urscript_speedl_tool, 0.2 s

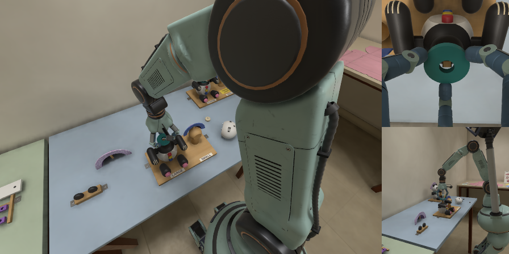R -112 517 347, 1 100 1, -100 1 -1, 51, tips 0 -32 146, 30 17 146, -29 17 146. Base. Head -31 52. Camera 675, 0 79 62, 100 0 0

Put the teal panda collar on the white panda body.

speedl(in_tool([-0.001, 0.000, 0.008, 0.00, 0.00, 0.00]), a=5)
rq_move(191)
set_thumb([0.000, 0.000, 0.000])
set_index([0.000, 0.000, 0.000])
set_middle([0.000, 0.000, 0.000])
set_base([0.000, 0.000, 0.00])
set_head([0.00, 0.00])
